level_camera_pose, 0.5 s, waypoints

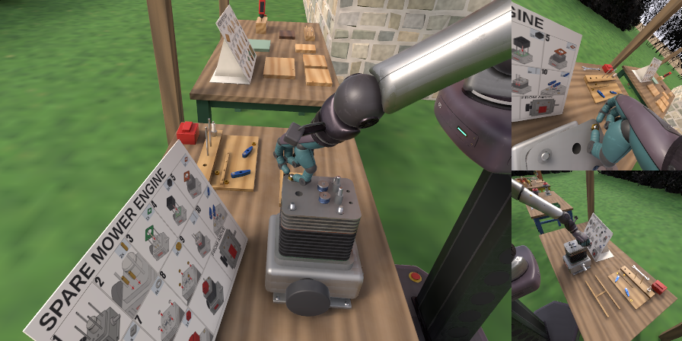R 84 414 545, 1 100 -1, -57 1 82, 7, tips 18 32 106, 18 62 108, 6 44 69, -10 40 61, -22 41 55. Base. Camera 628, 1 59 81, 100 -3 0
R521604386501600499443501582007t500500500i500500500m500500500r500500500l500500500 B500500500

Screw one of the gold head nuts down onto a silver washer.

R520603386501600501401501489007i500499500m500500503r500500505l500499503
